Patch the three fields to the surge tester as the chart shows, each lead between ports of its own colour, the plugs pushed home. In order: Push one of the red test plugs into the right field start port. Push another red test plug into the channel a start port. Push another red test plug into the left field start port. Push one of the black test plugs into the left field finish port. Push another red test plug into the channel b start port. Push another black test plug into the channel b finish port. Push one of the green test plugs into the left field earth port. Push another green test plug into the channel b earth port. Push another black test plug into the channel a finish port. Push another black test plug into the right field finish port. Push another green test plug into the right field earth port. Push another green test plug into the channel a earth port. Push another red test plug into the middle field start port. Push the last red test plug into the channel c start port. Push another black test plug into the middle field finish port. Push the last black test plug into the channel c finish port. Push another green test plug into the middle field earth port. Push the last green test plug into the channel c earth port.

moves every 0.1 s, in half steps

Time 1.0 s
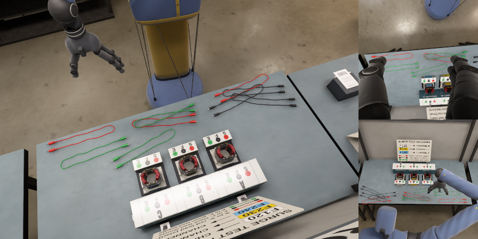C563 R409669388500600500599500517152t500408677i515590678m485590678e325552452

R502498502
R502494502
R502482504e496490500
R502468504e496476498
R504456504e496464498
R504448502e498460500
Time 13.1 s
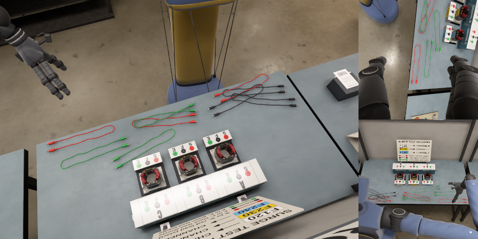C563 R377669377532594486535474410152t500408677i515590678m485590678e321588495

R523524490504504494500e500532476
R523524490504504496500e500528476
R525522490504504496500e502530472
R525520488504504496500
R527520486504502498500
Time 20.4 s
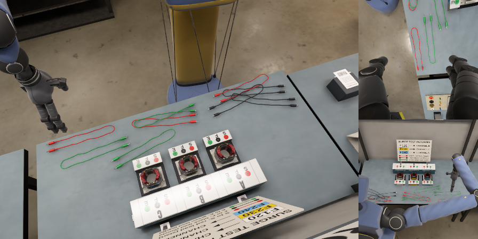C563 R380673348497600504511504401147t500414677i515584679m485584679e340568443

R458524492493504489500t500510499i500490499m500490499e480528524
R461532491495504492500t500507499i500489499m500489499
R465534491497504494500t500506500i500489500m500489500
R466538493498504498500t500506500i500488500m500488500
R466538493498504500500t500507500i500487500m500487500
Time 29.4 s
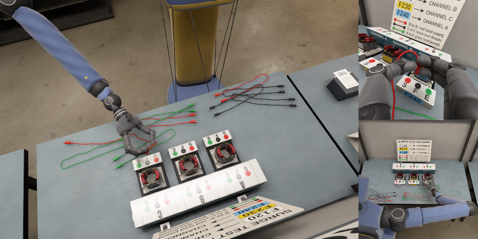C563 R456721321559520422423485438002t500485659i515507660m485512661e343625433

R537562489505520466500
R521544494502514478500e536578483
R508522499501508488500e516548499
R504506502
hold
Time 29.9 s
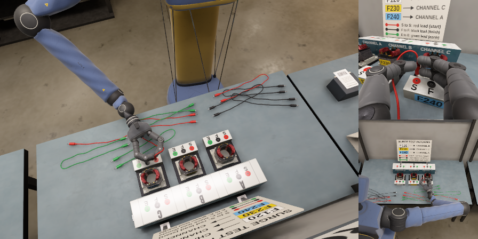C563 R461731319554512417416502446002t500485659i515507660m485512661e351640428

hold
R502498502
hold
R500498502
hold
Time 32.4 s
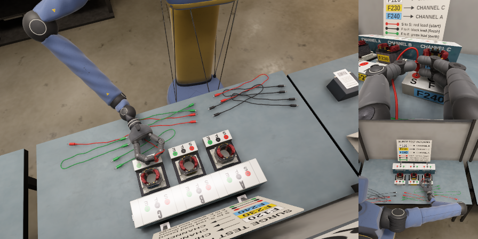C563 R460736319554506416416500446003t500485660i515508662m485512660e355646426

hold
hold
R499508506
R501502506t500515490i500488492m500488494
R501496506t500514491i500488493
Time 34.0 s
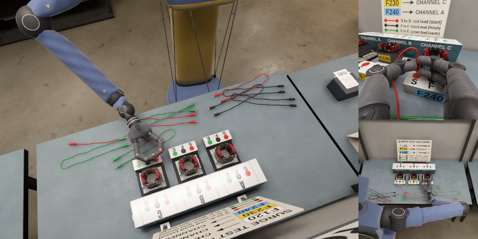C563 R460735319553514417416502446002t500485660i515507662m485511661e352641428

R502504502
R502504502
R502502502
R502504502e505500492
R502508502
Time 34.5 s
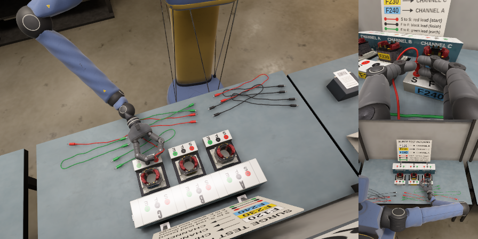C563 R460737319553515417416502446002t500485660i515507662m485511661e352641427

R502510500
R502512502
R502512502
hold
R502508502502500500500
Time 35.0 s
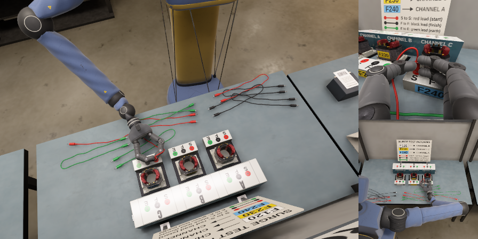C563 R460738319553515417416502446002t500485661i515507662m485511661e353642427

hold
hold
R502504502
R504500502498496500500t500510493i500494495m500493496
R510492495487484507500t500501496i500504497m500501498
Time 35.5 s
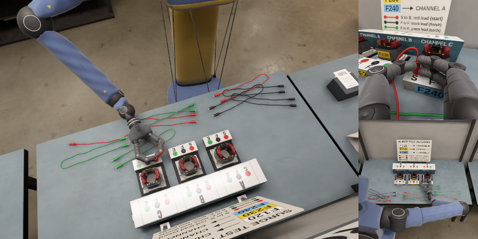C563 R460738319554515417416502446002t500485661i515507662m485511661e352642427

R515484487479474512500t500495498i500511498m500507499e502508502
R515484489483480509500t500494499i500512499m500508500e502510504
R508488497494492503500t500493501i500511500m500508501e502504500
Ri500505501m500504501e502502498
Ri500501500m500501500
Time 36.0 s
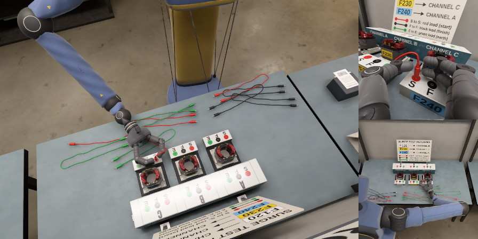C563 R462736317563511424424490436020t500478658i515521660m485520660e353642427

hold
Ri500499500
Ri500499500
hold
Rt500500501
Rt500501501
hold
Rt500501500
hold
hold
Rt500501500
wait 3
Rt500500499
hold
Rt500499499
Rt500499500
hold
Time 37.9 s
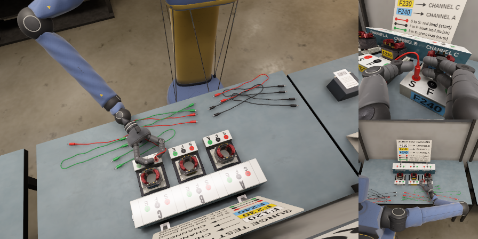C563 R462736317564511424424490436019t500479659i515520660m485520660e352642427

hold
hold
Rt500499501
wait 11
R504496504t500504500i500496500m500496500
Rt500505500i500495500m500495500
R502496502t500505500i500495500m500495500
Rt500504500i500495500m500495500
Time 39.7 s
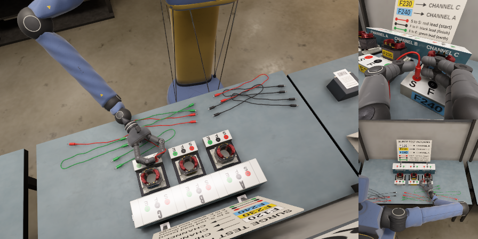C563 R463736318564511424424490436010t500483659i515516660m485516660e352642427

Rt500498500i500495500m500495500
Ri500495500m500500499
Ri500495500
Ri500495500m500501499
Ri500495500
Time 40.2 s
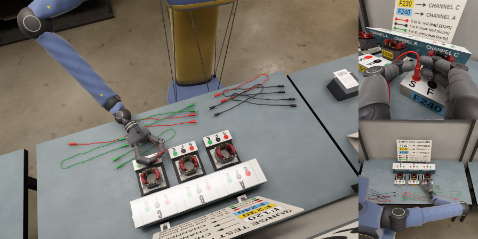C563 R462736318564511424424490436009t500481659i515510661m485515660e352642427

Ri500494500
Rt500502499i500499499
Rt500505498i500497497m500498499
Rt500508496i500495496m500495498
Rt500510495i500492495m500493497
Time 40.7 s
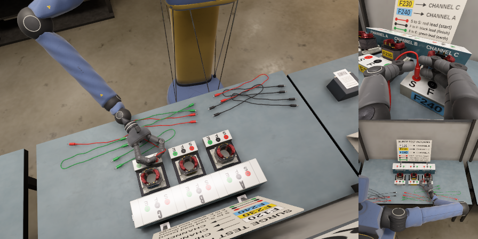C563 R463736318564511424424490436006t500483658i515508660m485514659e352642427

Rt500510495
R500496502t500507497i500493497m500495498
R498498502t500507497
R498502502i500492497
R500506502t500509495i500491496m500494497
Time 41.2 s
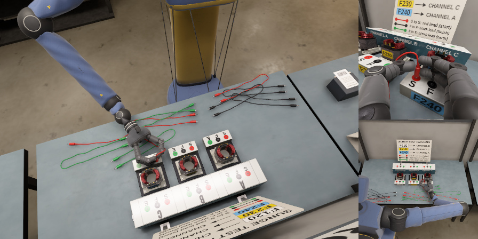C563 R462736317564511424424490436005t500484658i515508660m485513659e352643427

R500512504t500510495i500490495m500493497
R500516504t500511494m500492496
R498520504
R498522504
Ri500489495
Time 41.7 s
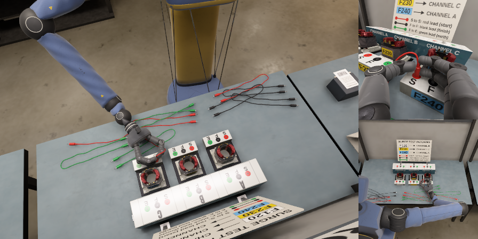C563 R462738318564511424424490436004t500484658i515508660m485513660e353644427

hold
R500506504
R500502504
R500500504
hold
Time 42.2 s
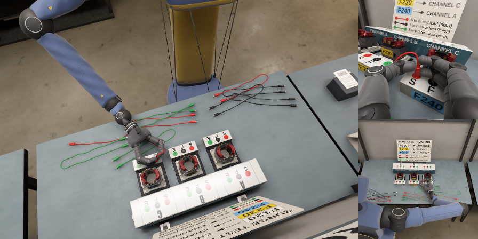C563 R462738317564511424424491436004t500484658i515508660m485513659e353644427

hold
Rt500509495i500492495m500494496
Rt500503498i500500497m500499498
Rt500496500i500509499m500505500
Rt500494502i500511500m500507501
Rt500493502i500511501m500507501
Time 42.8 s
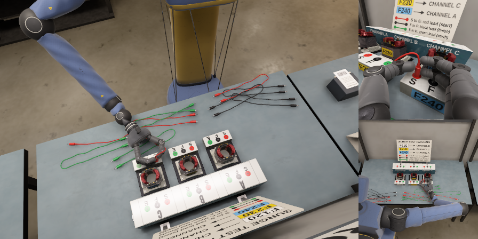C563 R462738318564511424424491436012t500481658i515515659m485517660e353644427

R500498502i500507501
Rt500496500i500502500m500502500
hold
R499494506
R495488512
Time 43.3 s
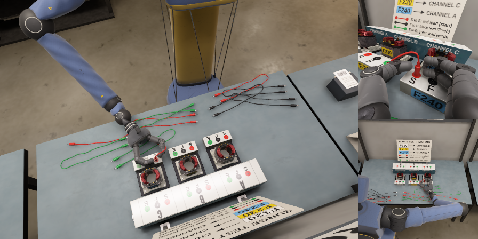C563 R462738318564511424424490436023t500476659i515521660m485521660e353644428

R486484521t500500501
R479480530t500501500
R475470536501498506500e470464526
R473456538505494514500t500501500
R458450541506492527500t500501500
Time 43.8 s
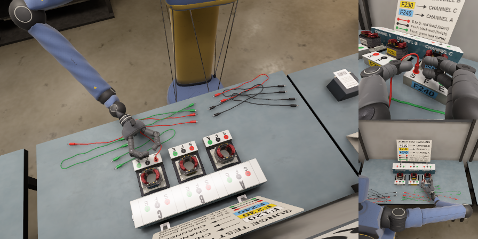C563 R457733324564514424425489435022t500477659i515521660m485521660e345635435

R432456546509490541500t500501500
R408462546510490547500
R390472541510490549500
R383484534510490549500
R381492526510492547500
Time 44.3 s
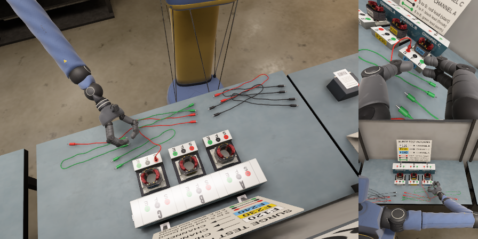C563 R430725336557546431441465428021t500478659i515521660m485521660e328614460

R378496520512492545500
R378502516512492543500
R378504514514492543500
R381510512516492542500
R381514510520492542500
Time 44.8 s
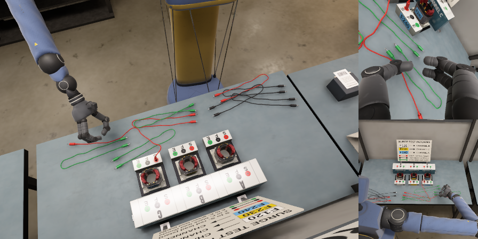C563 R397727341538571441462454420021t500478659i515521660m485521660e323607476

R379518506522490544500
R379522502528488547500
R384528500536484547500
R396536499544480548500
R420542495550478546500e551498354
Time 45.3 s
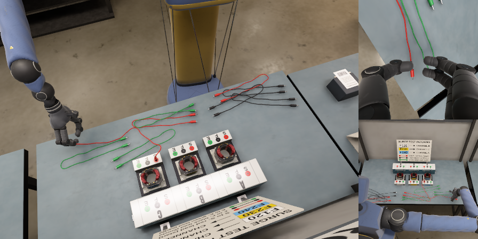C563 R365736342512594467492468406021t500478659i515521660m485521660e326607465

R452544494549478540500e564508345
R474538494539482533500e562518367
R494530499526490522500e548522408
R500512502513498511500
hold
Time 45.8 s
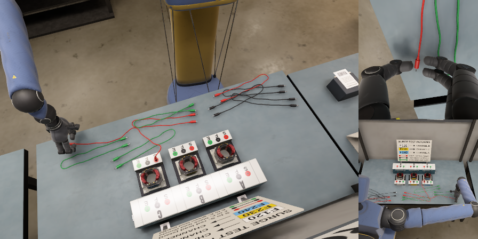C563 R357746342493600495508496400021t500478659i515521660m485521660e337610440

hold
hold
hold
hold
hold
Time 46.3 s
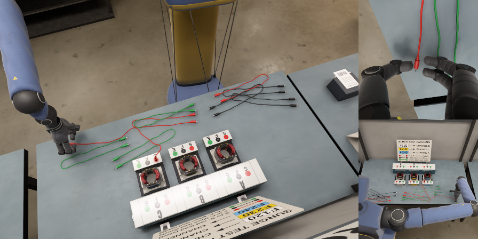C563 R357746342492600496508497400021t500478659i515521660m485521660e338610439

hold
R502506502
R502518504500498502500t500502499i500498499m500498499
R504522504t500503500i500497500m500497500
R504518502t500502499i500498499m500498499
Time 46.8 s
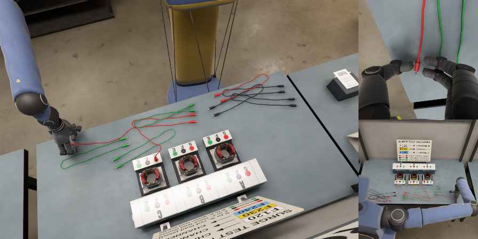C563 R357750342491600496509497400018t500479658i515519660m485520660e339611438

R502512502t500504498i500497499m500496499
R502506502t500500499i500499500m500499500
Rt500502499i500498499m500498499
Rt500499501i500500501m500500501
Rt500502502i500497501m500497501
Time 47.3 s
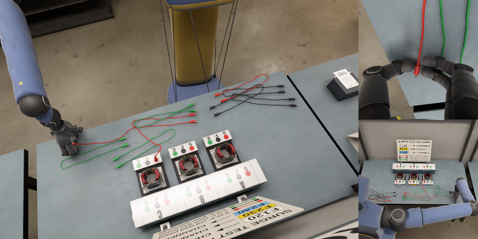C563 R357752342491600496509497400014t500481657i515517659m485517659e339612437

Rt500504501i500496501m500496501
Rm500495500
Rt500504500i500495500m500495500
Rt500504500i500495500m500495500
Rt500499500i500495500m500501500
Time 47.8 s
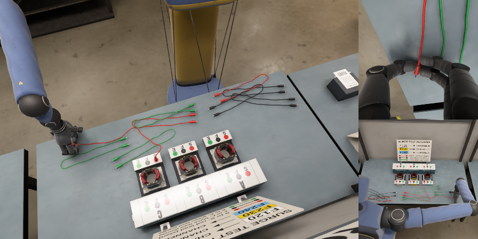C563 R357752342491600496509497400005t500485659i515512660m485512661e339612437

Rt500500499i500499500m500499500
Rt500503498i500497498m500496498
Rt500507497i500496497m500493497
Rt500508496i500494497m500492496
hold
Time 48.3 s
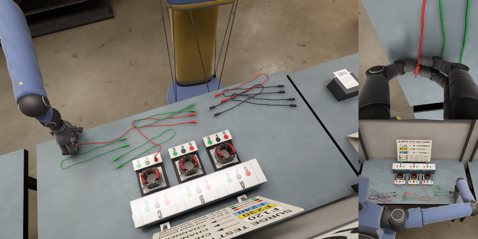C563 R357752342491600496509497400003t500485658i515511660m485512660e339612437

R502490502
R502482502
R502472502
R502464502
R502460502
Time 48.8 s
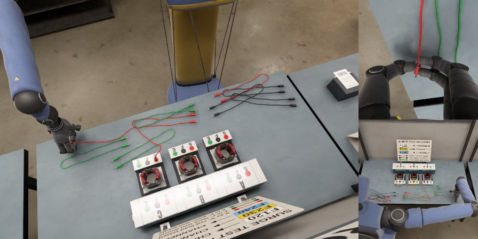C563 R357747342491599496509496400003t500485658i515511660m485511660e338611439

R502460504
R502474502
R502488502
hold
hold
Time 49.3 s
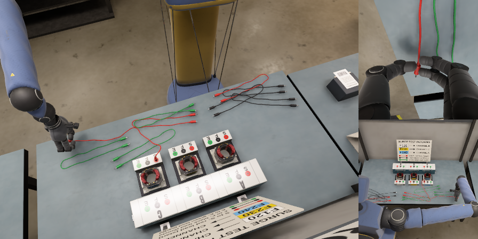C563 R357742342491600496509497400003t500485658i515511660m485511660e337609440

R508466503483506492500t500508495
R520434502465510485500t500509495i500493496m500492496
R544408502454512478500
R573400494448514474500
R593404488452512474500
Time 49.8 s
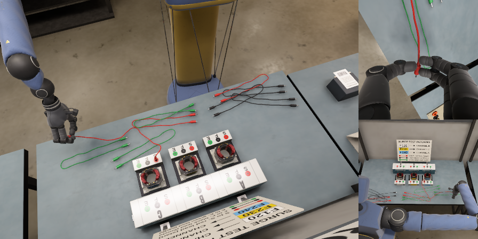C563 R367725340503594466498466406003t500486658i515510660m485512660e326606465

R606414481458508474500t500509495
R614424478464504473500
R616430478470502473500
R618432480472500473500
R622436480474500474500
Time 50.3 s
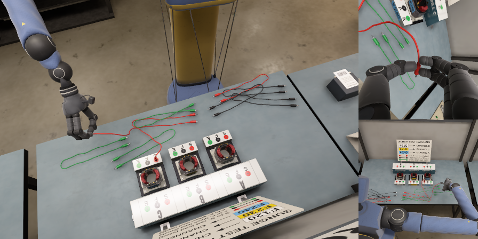C563 R400703333521575438481440422003t500486659i515510660m485512660e324605474

R624440481478498476500
R626446479480498476500e507504466
R626452477482498474500e512502457
R629454475484496475500
R630460477488496475500
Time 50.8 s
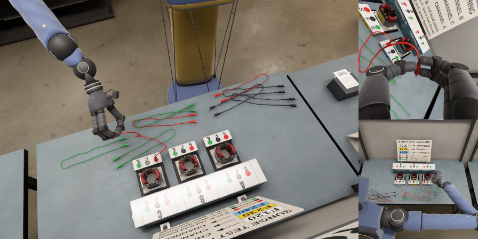C563 R433690326536559428469435431003t500486659i515510660m485512660e327606464

R632466477488496475500
R634474477490496475500
R634482477492496475500e537516417
R635488475494496475500
R635492475496496478500
